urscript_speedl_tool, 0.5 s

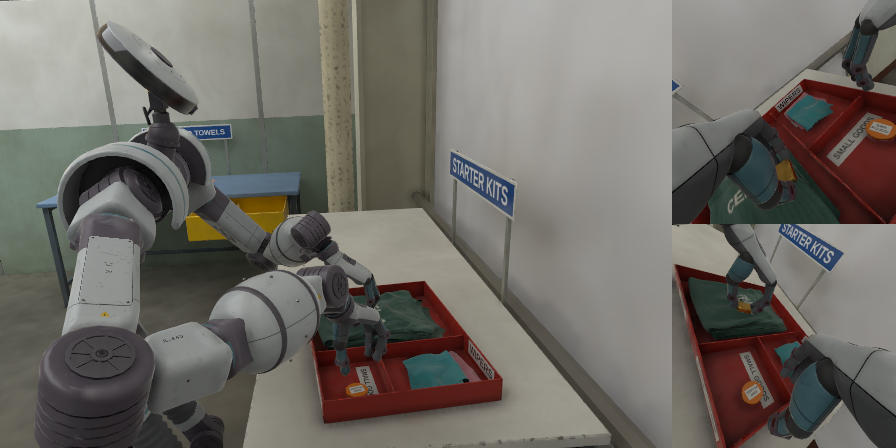R 26 599 924, 1 100 0, 72 -1 69, 64, tips 21 16 153, 30 99 154, 6 100 155. L 27 610 1177, 0 100 -1, -99 0 14, 35, tips 21 -28 153, 30 -84 154, 5 -83 155. Base. Camera 1539, -1 29 96, 100 4 0

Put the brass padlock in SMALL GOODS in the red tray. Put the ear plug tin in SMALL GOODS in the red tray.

speedl(in_tool([-0.082, -0.029, -0.073, 0.00, 0.00, 0.33]), a=5) # right
rq_move(120) # right
set_thumb([0.000, 0.000, 0.000]) # right
set_index([0.000, 0.000, 0.000]) # right
set_middle([0.000, 0.000, 0.000]) # right
speedl(in_tool([0.122, 0.015, 0.010, 0.00, 0.00, 0.00]), a=5) # left
rq_move(212) # left
set_thumb([0.000, 0.000, 0.000]) # left
set_index([0.000, 0.000, 0.000]) # left
set_middle([0.000, 0.000, 0.000]) # left
set_base([0.000, 0.000, 0.000])
